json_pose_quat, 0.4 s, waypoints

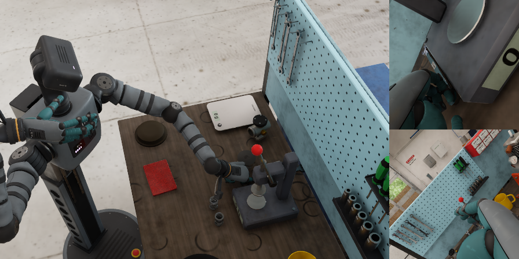R 259 -95 636, 6 98 -18, 100 -7 -4, 96, tips 15 -12 123, 21 106 124, 4 106 125, -13 107 122, -28 104 102. L 575 293 5, -17 30 -94, -86 -52 0, 13, tips 18 -27 107, 18 -66 108, 6 -43 74, -10 -40 66, -22 -39 60. Camera 921 -593 1481, -33 54 -77, 86 50 -2
{"right": {"position": [0.259, -0.095, 0.636], "rotation": [0.450, -0.570, -0.512, -0.458], "gripper": 0.096, "thumb": [0.015, -0.012, 0.123], "index": [0.021, 0.106, 0.124], "middle": [0.004, 0.106, 0.125], "ring": [-0.013, 0.107, 0.122], "little": [-0.028, 0.104, 0.102]}, "left": {"position": [0.575, 0.293, 0.005], "rotation": [0.087, -0.858, 0.484, 0.151], "gripper": 0.013, "thumb": [0.018, -0.027, 0.107], "index": [0.018, -0.066, 0.108], "middle": [0.006, -0.043, 0.074], "ring": [-0.010, -0.040, 0.066], "little": [-0.022, -0.039, 0.060]}}

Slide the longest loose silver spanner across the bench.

{"right": {"position": [0.259, -0.094, 0.636], "rotation": [0.450, -0.570, -0.513, -0.458]}, "left": {"position": [0.541, 0.273, 0.005], "rotation": [0.103, -0.803, 0.570, 0.141], "middle": [0.006, -0.044, 0.074], "ring": [-0.010, -0.041, 0.065], "little": [-0.021, -0.039, 0.060]}}
